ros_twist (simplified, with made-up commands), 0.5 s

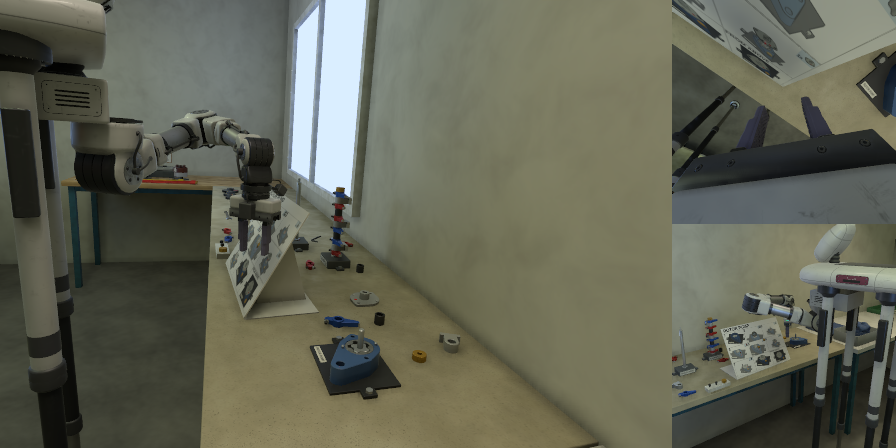R 526 -112 178, 0 0 -100, 63 -78 0, 48. Base. Camera 214 -986 456, 51 83 -22, 86 -50 7

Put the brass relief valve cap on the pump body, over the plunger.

twist: {linear: {x: 0.028, y: 0.287, z: 0.001}, angular: {x: 0.00, y: 0.00, z: 0.41}}
gripper: {position: 0.048}
cmd_vel: {linear: {x: 0.000, y: 0.000}, angular: {z: 0.000}}
